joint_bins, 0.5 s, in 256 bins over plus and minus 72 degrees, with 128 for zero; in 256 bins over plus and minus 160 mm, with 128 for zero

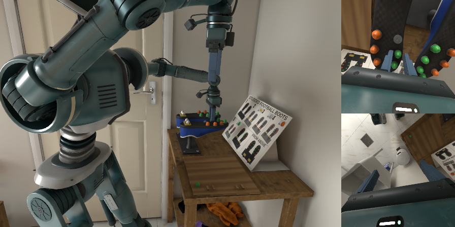R joints 129 2 -97 71 128 -97 69, 413 53 487, 0 0 -100, 0 100 0, 110. L joints 8 86 -16 85 87 -80 19, 370 576 171, 1 0 -100, -39 92 0, 28. Torso joints 438. Base. Camera 475 -613 583, -26 91 -32, 96 28 2

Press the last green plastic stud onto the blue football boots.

128 128 128 127 128 128 128 255 130 133 131 150 131 121 149 64 128 128 128 128
